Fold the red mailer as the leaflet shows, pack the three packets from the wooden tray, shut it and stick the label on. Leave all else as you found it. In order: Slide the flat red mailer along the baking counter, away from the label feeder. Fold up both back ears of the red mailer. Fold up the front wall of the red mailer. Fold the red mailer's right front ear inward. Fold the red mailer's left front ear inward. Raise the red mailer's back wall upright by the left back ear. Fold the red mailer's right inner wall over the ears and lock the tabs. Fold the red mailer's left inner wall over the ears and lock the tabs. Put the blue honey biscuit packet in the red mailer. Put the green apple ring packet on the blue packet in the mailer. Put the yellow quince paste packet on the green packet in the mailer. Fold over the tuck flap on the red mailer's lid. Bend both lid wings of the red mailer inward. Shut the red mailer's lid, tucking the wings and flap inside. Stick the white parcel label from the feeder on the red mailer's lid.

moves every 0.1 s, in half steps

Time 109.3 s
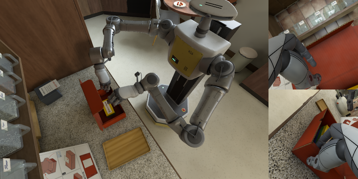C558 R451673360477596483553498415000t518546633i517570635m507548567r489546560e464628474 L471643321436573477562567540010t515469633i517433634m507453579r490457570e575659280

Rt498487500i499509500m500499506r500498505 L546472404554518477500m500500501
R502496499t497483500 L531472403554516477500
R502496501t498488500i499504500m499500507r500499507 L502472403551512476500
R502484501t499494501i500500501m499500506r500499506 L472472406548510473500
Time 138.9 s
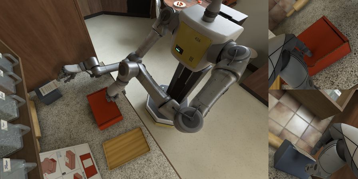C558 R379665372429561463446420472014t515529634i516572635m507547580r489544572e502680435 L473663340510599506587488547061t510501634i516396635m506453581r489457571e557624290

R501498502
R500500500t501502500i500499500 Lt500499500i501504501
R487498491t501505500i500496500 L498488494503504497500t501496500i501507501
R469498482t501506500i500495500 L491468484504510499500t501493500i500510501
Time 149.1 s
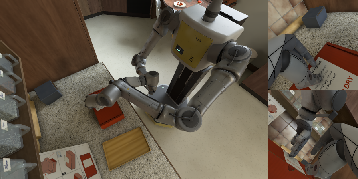C558 R475656344419555481450417474014t515529634i516572635m507547580r489543571e511687437 L445663328497598518600503498010t515469634i517432636m506453581r490457571e556626292

hold
Lt500499500
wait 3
R498500501
hold
Lt500499500
R500500500
R499496511t499496500i500504500 L505510503
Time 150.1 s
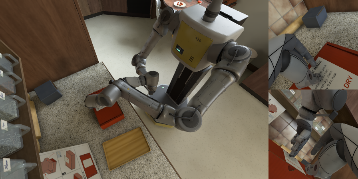C558 R475656344419555481450417474014t515529634i516572635m507547580r489543571e511687437 L445663328497598518600503498010t515468635i517432636m506453581r490457571e556626292

R500484534t499493500i500507500 L515494508499502498500
R498470563t498491500i500510500 L531480518501502496500t500499500
R499456594t498490500i500510500e484502559 L547472530501502496500
R501450606t498489500i500511500e482498566 L559478535500502494500t500501500
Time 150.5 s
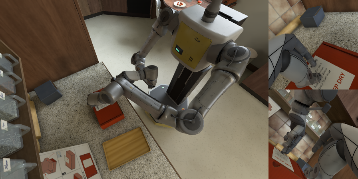C558 R474652352419555481450418474026t514521634i516581635m507547580r489543571e510688445 L449661330500598518600501497008t516467634i517432636m506453581r490457571e558625289

R500458590t498489500i500511500e486498557 L558498533499502490500
R499472559t499492500e492496536 L545518524499502490500
R498488528e494498516 L524532511
Re499498502 L509532503501500502500
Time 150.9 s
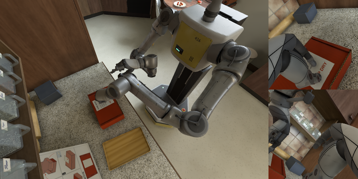C558 R474645369419555481450417474045t512509634i516593635m507547580r489543571e508688453 L459663336505598517600495496009t516468634i517432636m506453581r490457571e561627287

L504518501502496514500
L509512502501496518500
L509512502502498512500i499497501
L502512501
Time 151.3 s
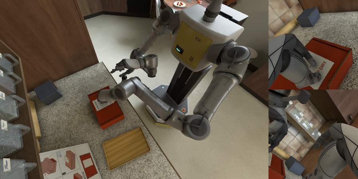C558 R474644369419555481450417474046t512508634i516593635m507547580r489543571e508688453 L460664336495598518600506498007t516465634i517432636m506453581r490457571e565632285

hold
hold
R501500502 Lt499503501
hold
hold
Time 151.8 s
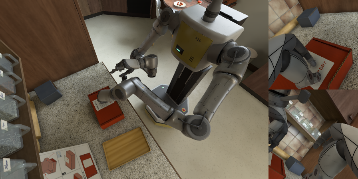C558 R474645369419555481450417474046t512508634i516593635m507547580r489543571e508688453 L460664336495598518600505498008t516466634i517432635m506453581r490457571e565632285

R501500502 Lt499504501i500500499
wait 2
Lt499504501
L501510502t499507501i500497500
L506488498t498511501i500494501
L511458495t497516501i499491501
L535434479500500500500t498515500i500490500e522460470
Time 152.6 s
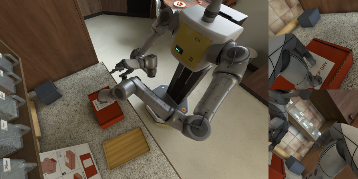C558 R474645369419555481450417474046t512508634i516593635m507547580r489543571e508688453 L460661335495598518600505498021t514477635i517426636m506453581r490457571e566630284

L563430460499500496500t499508499i500489500e544448453
L582438446500502494500t499506499i500489500e560454449
R504498501 L585446441500502492500t499506500i499489500e568458450
L573458451500502494500t499507500i500491500e559466461
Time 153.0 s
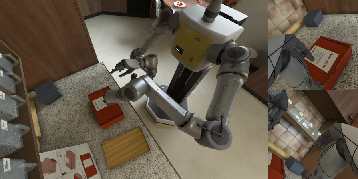C558 R474645369419555481450417474046t512508634i516593635m507547580r489543571e508688454 L475648325498598518600502497038t512487634i516411636m506453581r490457571e577621274

L555468462500502494500
L532480480i500498500
L513490494
hold
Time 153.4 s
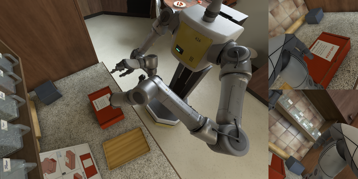C558 R474645369419555481450417474046t512508634i516593635m507547580r489543571e508688454 L483644320501598518600500496046t512492634i516406636m506453581r490457571e584617270

hold
hold
hold
hold
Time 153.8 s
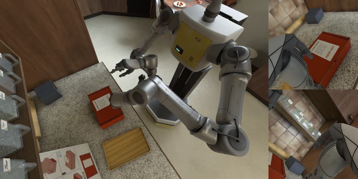C558 R474645369419555481450417474046t512508634i516593635m507547580r489543571e508688454 L483644320501598518600500496046t512492634i516406636m506453581r490457571e584617270

hold
hold
hold
hold
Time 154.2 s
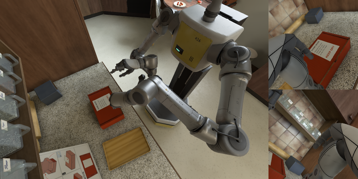C558 R474645369419555481450417474046t512508634i516593635m507547580r489543571e508688454 L483644320501598518600499496046t512492634i516406636m506453581r490457571e584617270

done
